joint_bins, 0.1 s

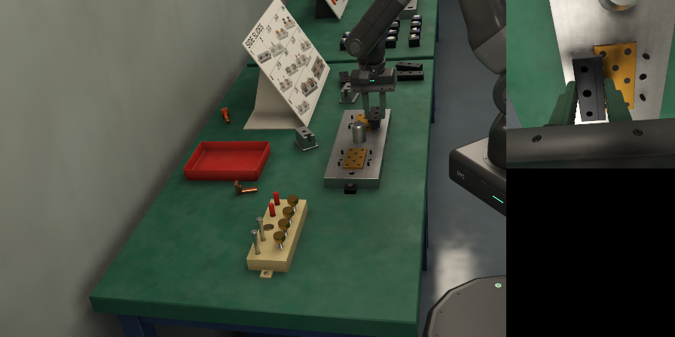R joints 52 32 108 0 40 76, 239 -339 60, 0 1 -100, 79 -62 -1, 30. Torso joints 472. Base. Camera 1015 976 830, -26 -82 -51, -91 38 -15

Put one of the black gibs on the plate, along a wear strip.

128 128 128 128 128 128 0 128 128 128 128
